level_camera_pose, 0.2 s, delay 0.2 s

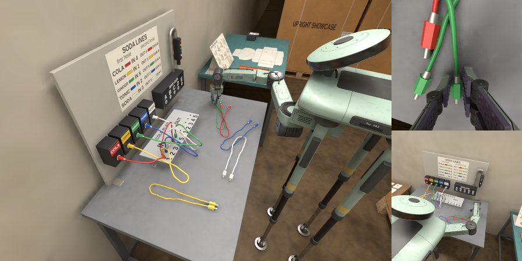R 135 894 1338, -3 99 16, -98 0 -20, 17. Base. Camera 915, -1 66 75, 100 1 0
R534723584497599516402500480017 B500500500

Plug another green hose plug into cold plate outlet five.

R534713584495598517403499476000
